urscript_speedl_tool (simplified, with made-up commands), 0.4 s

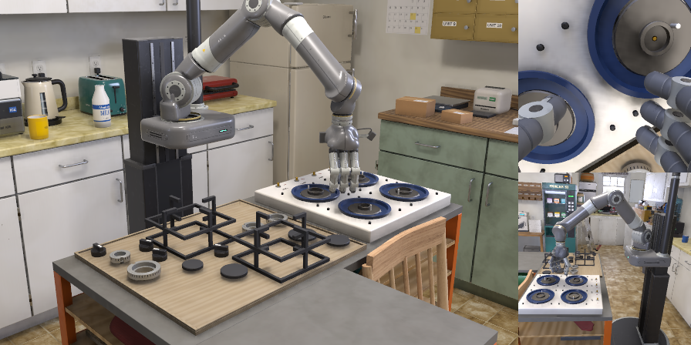R 243 530 1624, 1 100 0, 6 0 -100, 72, tips 0 -49 176, 30 45 178, 0 46 178, -30 45 178. Base. Camera 645, 0 30 96, 100 0 0

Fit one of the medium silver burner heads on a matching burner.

speedl(in_tool([-0.142, 0.051, 0.005, 0.01, -0.01, -0.62]), a=5)
rq_move(130)
set_thumb([0.000, 0.000, 0.000])
set_index([0.000, 0.000, 0.000])
set_middle([0.000, 0.000, 0.000])
set_ring([0.000, 0.000, 0.000])
set_base([0.000, 0.000, 0.000])
